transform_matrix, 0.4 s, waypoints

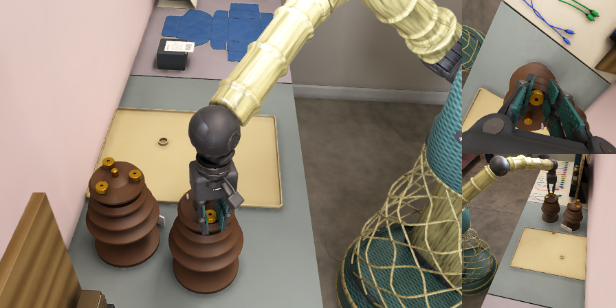R 924 -59 1064, 0 1 -100, 97 -23 0, 26. Base. Camera 1189 420 1765, -39 -62 -69, -87 49 5
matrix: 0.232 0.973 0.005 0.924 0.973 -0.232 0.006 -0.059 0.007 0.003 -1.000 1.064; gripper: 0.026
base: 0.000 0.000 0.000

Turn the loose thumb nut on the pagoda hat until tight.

matrix: 0.933 0.359 0.003 0.933 0.359 -0.933 0.003 -0.069 0.004 -0.001 -1.000 1.063; gripper: 0.020
